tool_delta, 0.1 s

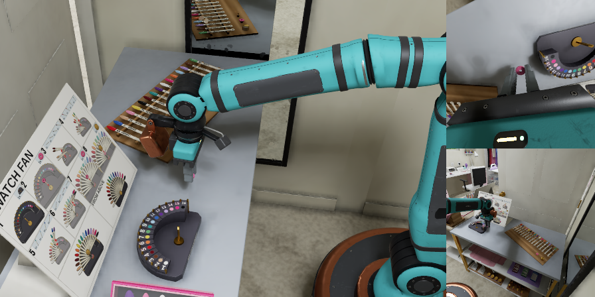R -52 871 897, 0 100 1, -22 1 -98, 18. Camera 1729, 2 66 75, 100 -3 0

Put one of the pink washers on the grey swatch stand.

R505576500499500500492
